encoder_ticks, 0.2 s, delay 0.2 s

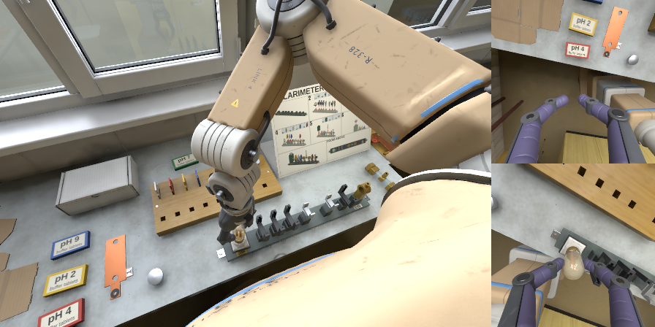R joints 103 8 -125 127 -56 -9 -78, 253 -145 128, 1 -1 -100, 19 -98 1, 26, tips 0 -21 146, 0 21 146. L joints 115 58 -107 137 -84 13 -102, 274 329 248, -2 0 -100, 0 -100 0, 14, tips 0 16 146, 0 -15 147. Torso joints 588. Base. Head -35 51. Camera 79 -42 651, 51 -36 -78, -58 -82 0
3220,2134,626,3492,1409,1945,1157,26,0,-21,146,0,21,146,3360,2702,835,3607,1096,2197,890,14,0,16,146,0,-15,147,588,0,0,2048,1647,2630

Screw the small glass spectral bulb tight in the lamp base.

3195,2153,661,3488,1369,1947,1783,11,0,-5,140,0,-2,137,3363,2703,836,3608,1095,2200,890,15,0,16,146,0,-15,147,586,0,0,2048,1647,2630
